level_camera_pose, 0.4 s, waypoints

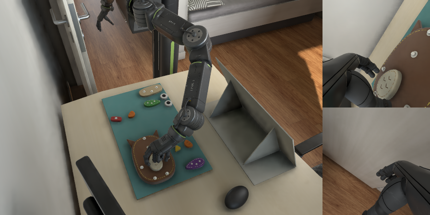R -383 882 1570, 27 96 8, -90 28 -34, 81, tips 13 -10 103, 18 89 104, 3 90 105, -11 90 102, -24 88 86. L -11 765 442, -9 95 -30, 94 18 28, 54, tips 12 -6 105, 20 -74 105, 5 -72 105, -8 -34 55, -18 -33 50. Base. Camera 1571, 0 74 67, 100 0 0
R404721643527596508410528466081t500500500i500500500m500500500r500500500l500500500 L497691361491595470594518528054t500500500i500500500m500500500r500500500l500500500 B500500500

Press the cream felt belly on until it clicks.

L496689361508597475594501533054t500501500
